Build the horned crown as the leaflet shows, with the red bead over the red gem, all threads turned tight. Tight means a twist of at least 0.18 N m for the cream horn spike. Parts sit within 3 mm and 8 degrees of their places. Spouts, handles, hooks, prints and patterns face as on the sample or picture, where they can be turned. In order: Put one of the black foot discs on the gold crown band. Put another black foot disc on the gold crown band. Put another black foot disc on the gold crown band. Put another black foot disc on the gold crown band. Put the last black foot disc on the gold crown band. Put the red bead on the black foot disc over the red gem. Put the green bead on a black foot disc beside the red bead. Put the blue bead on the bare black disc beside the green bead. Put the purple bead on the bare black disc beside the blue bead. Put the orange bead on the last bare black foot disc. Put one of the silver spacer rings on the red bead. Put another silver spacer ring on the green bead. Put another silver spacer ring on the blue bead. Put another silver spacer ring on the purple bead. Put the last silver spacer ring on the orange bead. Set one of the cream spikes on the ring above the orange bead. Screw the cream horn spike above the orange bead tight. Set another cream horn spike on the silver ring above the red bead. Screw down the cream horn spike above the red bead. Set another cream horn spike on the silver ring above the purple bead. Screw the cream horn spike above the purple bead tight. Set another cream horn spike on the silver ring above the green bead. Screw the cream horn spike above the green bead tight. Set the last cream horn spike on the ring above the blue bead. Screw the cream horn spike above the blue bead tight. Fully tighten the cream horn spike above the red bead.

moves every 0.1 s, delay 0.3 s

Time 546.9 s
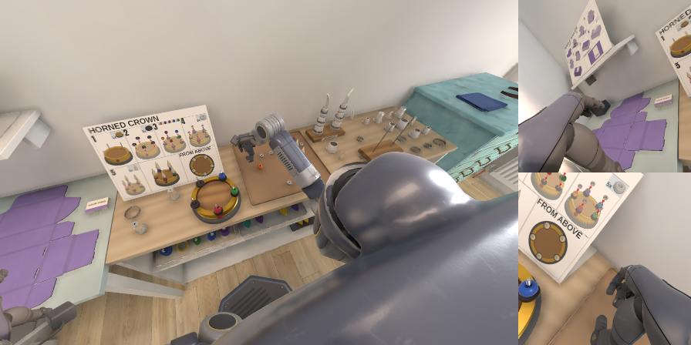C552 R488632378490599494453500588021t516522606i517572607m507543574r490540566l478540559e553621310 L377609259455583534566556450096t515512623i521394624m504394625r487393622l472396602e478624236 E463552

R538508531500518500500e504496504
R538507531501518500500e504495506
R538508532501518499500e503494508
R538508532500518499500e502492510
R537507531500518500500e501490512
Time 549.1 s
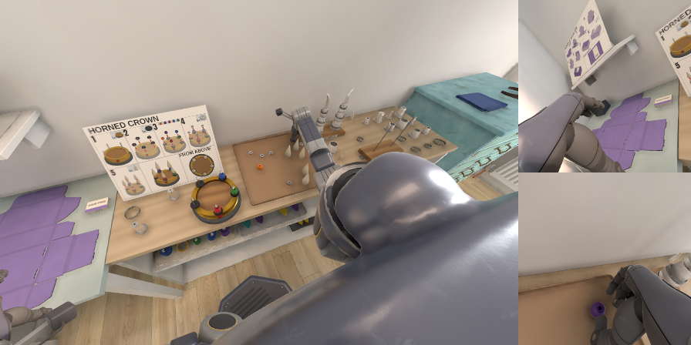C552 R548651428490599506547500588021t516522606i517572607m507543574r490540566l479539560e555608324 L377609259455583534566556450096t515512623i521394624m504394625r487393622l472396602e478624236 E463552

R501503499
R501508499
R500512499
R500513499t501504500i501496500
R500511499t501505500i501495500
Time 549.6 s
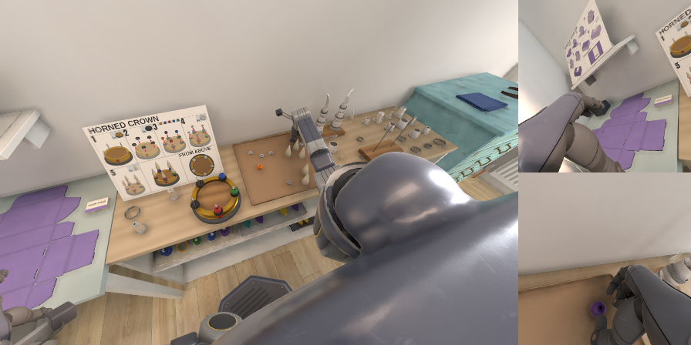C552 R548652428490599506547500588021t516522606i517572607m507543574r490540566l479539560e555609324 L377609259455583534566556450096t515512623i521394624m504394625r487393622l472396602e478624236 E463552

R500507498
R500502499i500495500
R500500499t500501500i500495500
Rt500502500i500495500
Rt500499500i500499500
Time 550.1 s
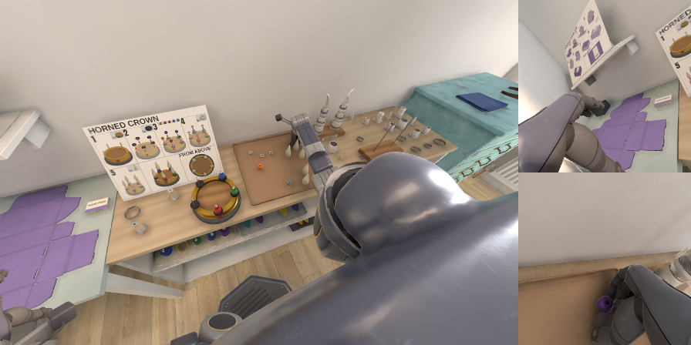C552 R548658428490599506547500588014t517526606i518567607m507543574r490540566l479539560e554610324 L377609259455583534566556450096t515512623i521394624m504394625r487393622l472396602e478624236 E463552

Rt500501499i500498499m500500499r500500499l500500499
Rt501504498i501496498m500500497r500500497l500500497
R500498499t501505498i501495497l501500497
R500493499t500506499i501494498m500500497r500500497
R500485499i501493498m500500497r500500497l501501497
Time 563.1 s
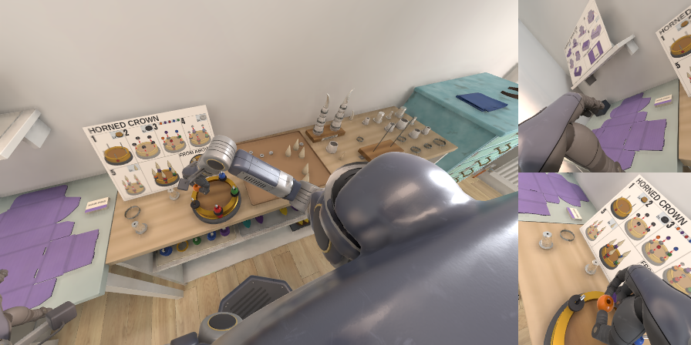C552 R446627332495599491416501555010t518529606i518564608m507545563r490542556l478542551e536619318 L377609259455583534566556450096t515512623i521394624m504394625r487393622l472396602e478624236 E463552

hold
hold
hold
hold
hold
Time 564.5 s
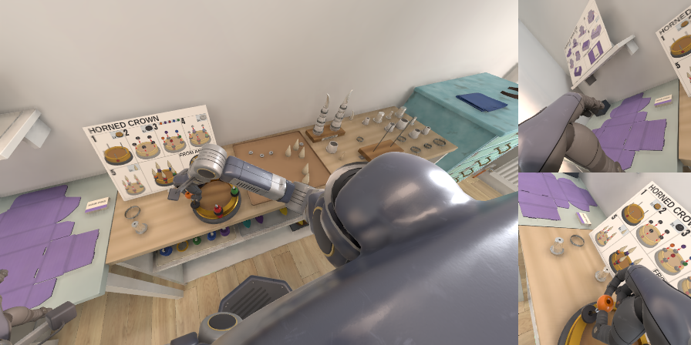C552 R441630328494599490414500552010t518529606i518564608m507545563r489543556l478542551e534619317 L377609259455583534566556450096t515512623i521394624m504394625r487393622l472396602e478624236 E463552

R501504499
R501504499
R501504499e503499500
R500504499
R500503500
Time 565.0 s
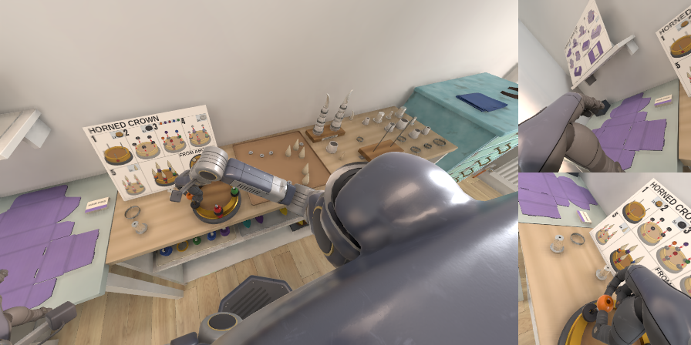C552 R441632328494599490414500552010t518529606i518564608m507545563r489543556l478542551e535620316 L377609259455583534566556450096t515512623i521394624m504394625r487393622l472396602e478624236 E463552

hold
hold
hold
R501504499
R501510499
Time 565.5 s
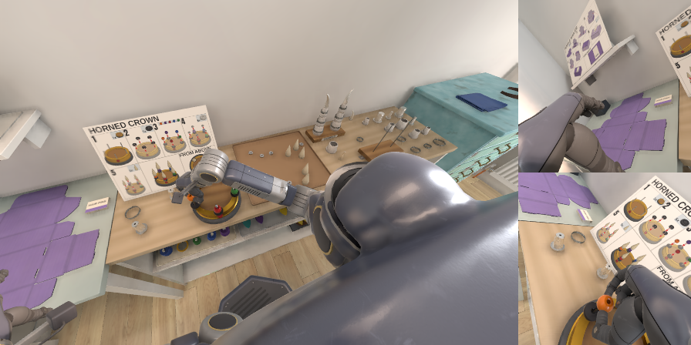C552 R441634328494599490414500552010t518529606i518564608m507545563r489543556l478542551e535621315 L377609259455583534566556450096t515512623i521394624m504394625r487393622l472396602e478623236 E463552

R500516499
R500518499t499502499i501493497
R500514499t500501500i500498499
R500509499t500499500i500501500
Rt500498500i500502500
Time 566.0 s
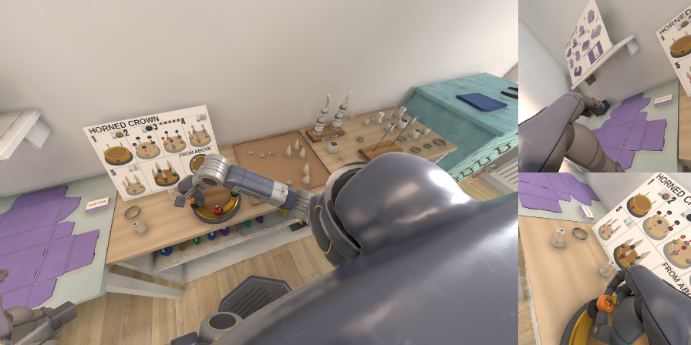C552 R441640328494599490414500552010t518529606i518563608m507545563r489543556l478542551e537623313 L377609259455583534566556450096t515512623i521394624m504394625r487393622l472396602e478623236 E463552

Rt500496501i500503500
Rt500496500i500504500
Rt499496499i499505499m500499505r500498503l500499504
Rt499499499i499503499m500499506r500499503l500499503
Rm500500506r500498506l501498505
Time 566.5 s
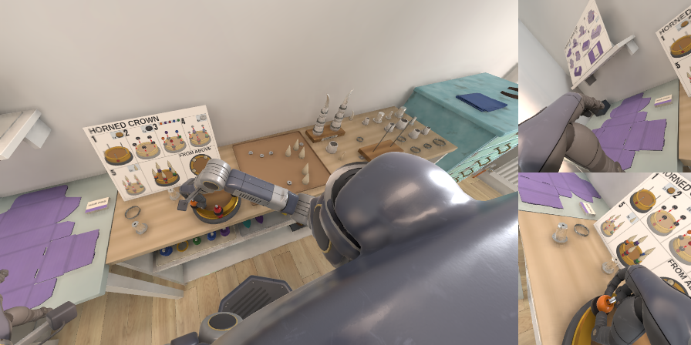C552 R441643328494599490414500551015t517526607i518567609m507545563r489543556l478542551e538624310 L377609259455583534566556450096t515512623i521394624m504394625r487393622l472396602e478623236 E463552

R501492500m500500506l501499502
R501483500m500500505l501498503
R502470501m499499504r500500502l501499503
R505463506r500500502e493484524
R513475521501503499500m500500501r500500502e503488517
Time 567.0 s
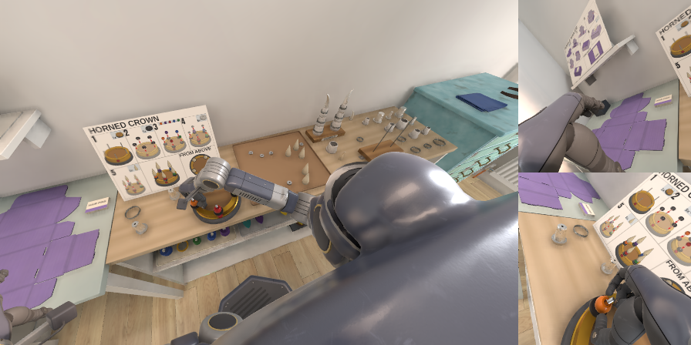C552 R441641328494599490414500552018t517524606i517570608m507544571r490541562l478540556e537624311 L377609259455583534566556450096t515512623i521394624m504394625r487393622l472396602e478623236 E463552

R522493536502506499500i500499500r500500502l500501502e514496504
R527504543502507499500e519501497
R529509544502507499500l500500501e519503495
R528511544502507499500e517502495
R527510544502507500500e515500496
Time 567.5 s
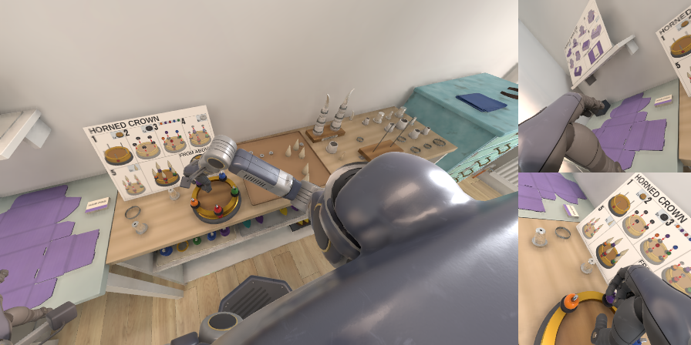C552 R449630340495600493417500556018t517524606i517570608m506544574r490541565l479539559e538619318 L377609259455583534566556450096t515512623i521394624m504394625r487393622l472396602e478623236 E463552

R527510544502507500500
R528510544502507499500
R527510544502507499500
R527509544502507499500
R527510543503507499500e508493506
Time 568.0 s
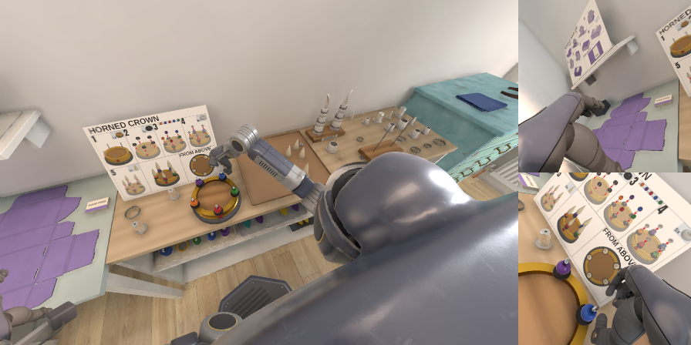C552 R464636364495600496426499567018t517524606i517570608m506544574r490541566l478539560e547619315 L377609259455583534566556450096t515512623i521394624m504394625r487393622l472396602e478624236 E463552

R527509543503507499500
R527510543502507499500
R526510543502507500500
R524513540503507500500
R521516534503506499500
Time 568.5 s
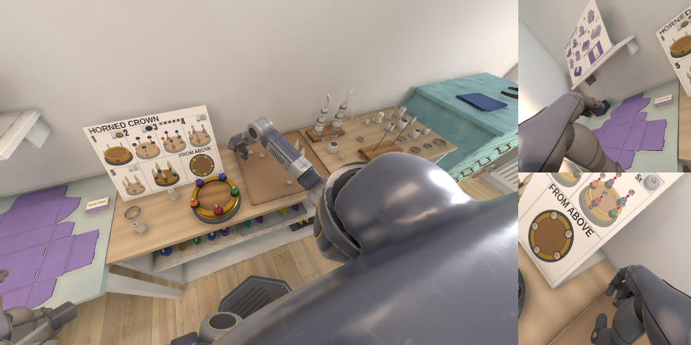C552 R480642389497600500435498576018t517524606i517570608m506544574r490541566l478539560e551617317 L377609259455583534566556450096t515512623i521394624m504394625r487393622l472396602e478623236 E463552

R514516521
R506513509
R501508501501501500500
hold
R500499499
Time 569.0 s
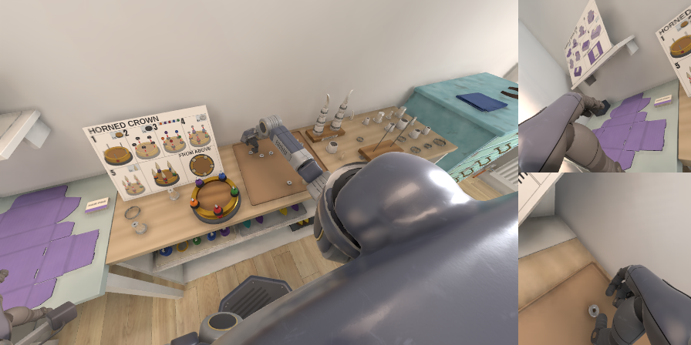C552 R491650407498600503442496582018t517524606i517570608m506544574r490541566l478539560e551613321 L377609259455583534566556450096t515512623i521394624m504394625r487393622l472396602e478623236 E463552

R500499499500500500500
hold
R500503499e502498502
R500508499
R501513499
R500515499t501504500i500496500
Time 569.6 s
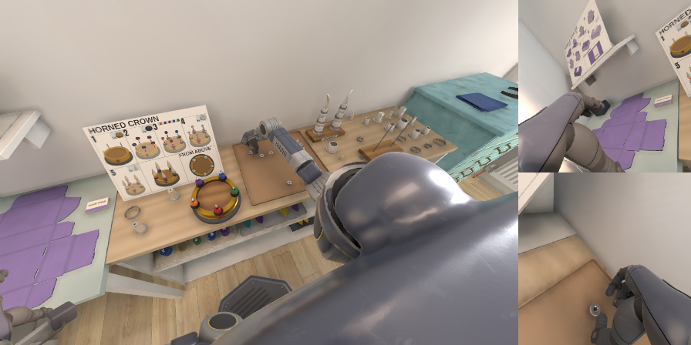C552 R491652407497600503443496582018t517524606i517570608m506544574r490541566l478539560e551614321 L377609259455583534566556450096t515512623i521394624m504394625r487393622l472396602e478623236 E463552

R500512499t501505500i501495500
R500508499i501495500
R500504498i500495500
Rt500502500i500495500
Rt500502500i500498500
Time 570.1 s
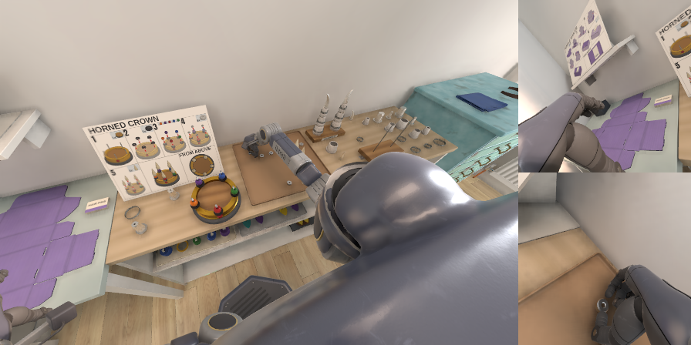C552 R491659407498600503443496582012t517528606i518566608m506544574r490541566l478539560e551615320 L377609259455583534566556450096t515512623i521394624m504394625r487393622l472396602e478623236 E463552

Rt500499499i500499499
Rt500501499i500497498m500500497r500500497l501500497
hold
Rt501504499i501496499m500500497r500500497
Rm500500497r500500497l501500497
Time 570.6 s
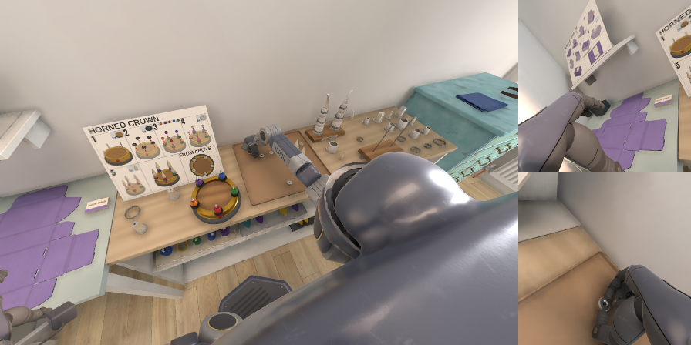C552 R491659407498600503443496582010t517528606i518563608m506544574r490541566l478539560e550615319 L377609259455583534566556450096t515512623i521394624m504394625r487393622l472396602e478623236 E463552

Ri501496499m500500497
Rt500503499m500500497r500500497
Ri500495498m500500497r500501497l500501498
hold
R499499499m500500497
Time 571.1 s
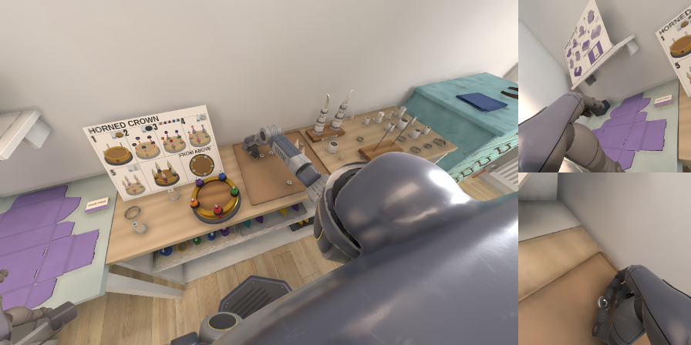C552 R491659407498600503443496582007t518530606i518562608m507544569r490540561l479539555e550615319 L377609259455583534566556450096t515512623i521394624m504394625r487393622l472396602e478624236 E463552

Ri501495498m500501498r500501499l500501499
R500496499
R500491498
R500481499
R500469499
R499460495
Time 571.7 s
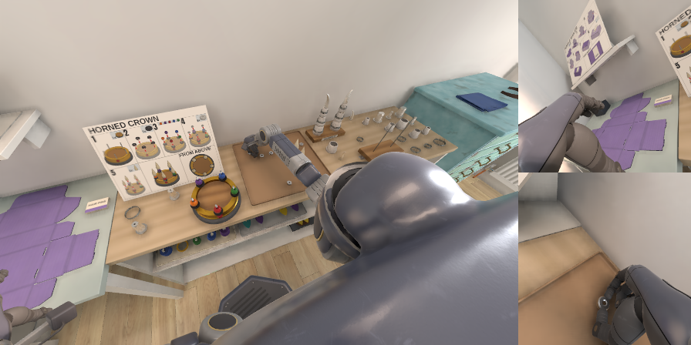C552 R491659407498600503443496582007t518531606i518562608m507545564r490542558l479541553e550615319 L377609259455583534566556450096t515512623i521394624m504394625r487393622l472396602e478623236 E463552

R497455488500499500500
R493461477500497500500e507495503
R489474463500494500500e508502495
R487485454499492500500
R485491451499492500500
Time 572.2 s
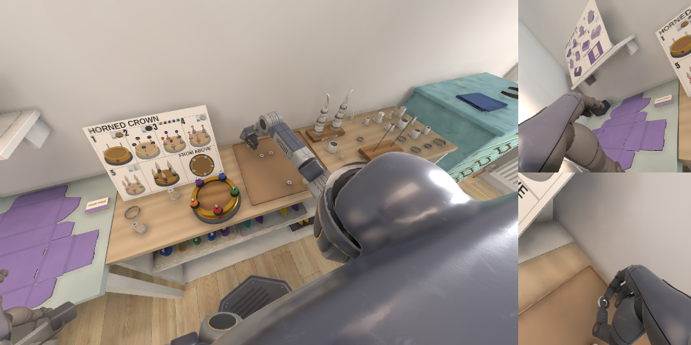C552 R490642405497600504443495582008t518531606i518562608m507545564r490542558l478541552e552612322 L377609259455583534566556450096t515512623i521394624m504394625r487393622l472396602e478623236 E463552

R485494450500492500500
R484495450500492500500
R485494451499493500500
R485494450499492499500e499508488
R485495450500492499500e499507489
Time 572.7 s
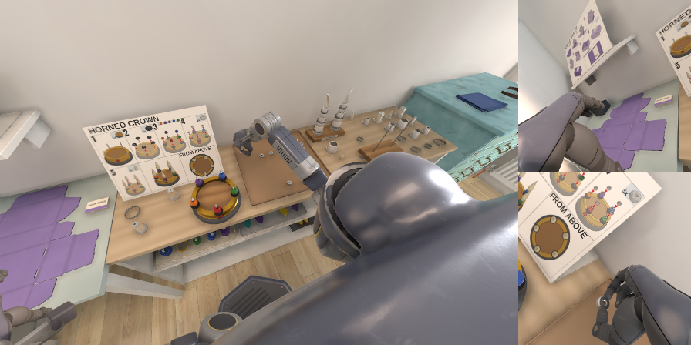C552 R483633382497600504432495573008t518531606i518562608m507545564r490542558l478541552e555617315 L377609259455583534566556450096t515512623i521394624m504394625r487393622l472396602e478624236 E463552

R485495451500493500500
R485494451499492500500
R485494451499492500500
R486494451499492500500
R485494451500493500500
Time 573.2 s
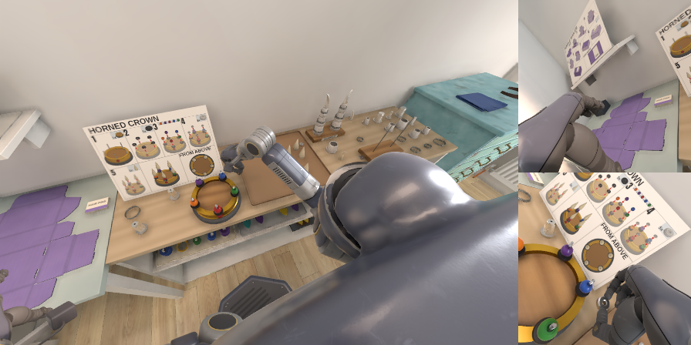C552 R474630355497600504423495563008t518531606i518562608m507545564r490542558l478541552e553623307 L377609259455583534566556450096t515512623i521394624m504394625r487393622l472396602e478624236 E463552

R486496455500493500500e492503496
R489500461500493500500e495503496
R493504472499495500500e496504493
R496508484
R498508493
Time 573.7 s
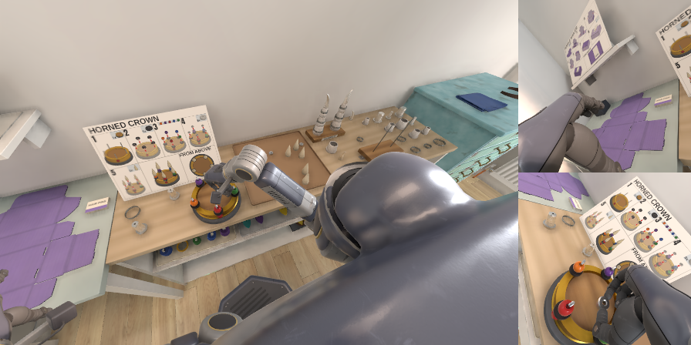C552 R465628329496600503414495552008t518531606i518562608m507545564r490542558l478541552e548627302 L377609259455583534566556450096t515512623i521394624m504394625r487393622l472396602e478624236 E463552

R499504497
hold
hold
hold
hold
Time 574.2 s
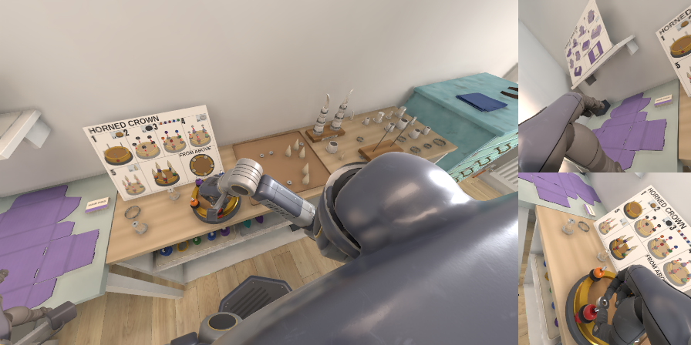C552 R463631321496600502412496548008t518531606i518562608m507545564r490542558l478541552e547629298 L377609259455583534566556450096t515512623i521394624m504394625r487393622l472396602e478624236 E463552

R501500499
hold
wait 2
R502502500
R502503501
R502504501
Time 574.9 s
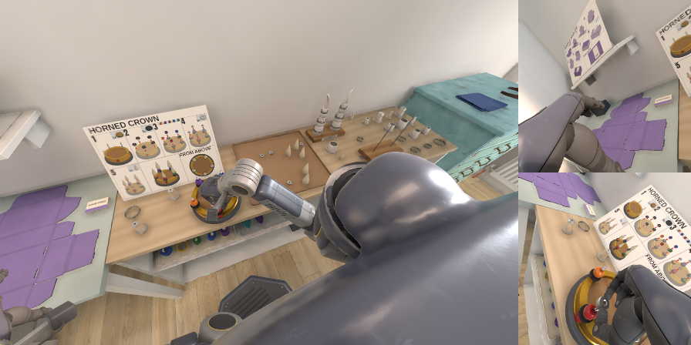C552 R463631321496600502412496548008t518531606i518562608m507545564r490542558l478541552e547629297 L377609259455583534566556450096t515512623i521394624m504394625r487393622l472396602e478624236 E463552

R501504500
R500504499t499502498r500501499
R500504499
R501504499501500500500
R501503499
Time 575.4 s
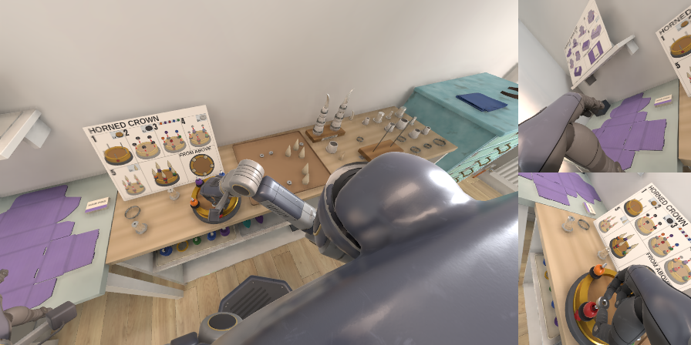C552 R463633322496600502412496548008t518531606i518562608m507545564r490542558l478541552e548630294 L377609259455583534566556450096t515512623i521394624m504394625r487393622l472396602e478624236 E463552

R500502499
hold
hold
R501499499
R501500499
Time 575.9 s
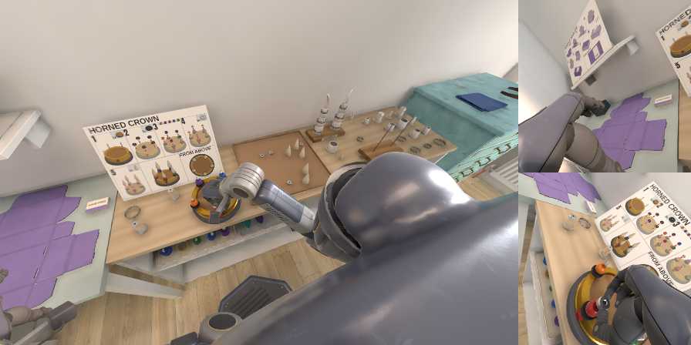C552 R463635322496600502412496548007t517531606i518562608m507545564r490543557l478541552e548631291 L377609259455583534566556450096t515512623i521394624m504394625r487393622l472396602e478624236 E463552

R501503499
R500506499t500501499i501496498
R500507499i500499500
R500506499t500499500i500501500
Rt500498500i500502500
Rt500496501i500503499
